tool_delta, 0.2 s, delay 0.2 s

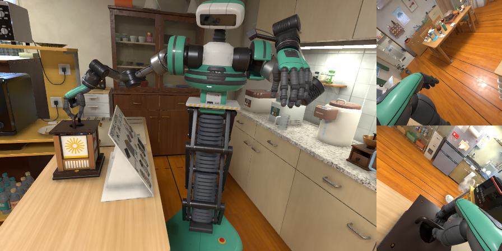R -463 270 868, 1 100 -2, -97 1 -22, 8, tips 15 36 124, 24 59 126, 6 59 125, -10 42 57, -22 41 52. L 262 99 587, 0 100 0, 10 0 99, 96, tips 15 12 123, 21 -106 124, 4 -106 125, -13 -107 122, -28 -104 102. Base. Camera 1367, 2 32 95, 100 -6 0

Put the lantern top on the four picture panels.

R500500510500500500492t501508498i499496499m500497499r500500500l501499501 L500500500 B500500500
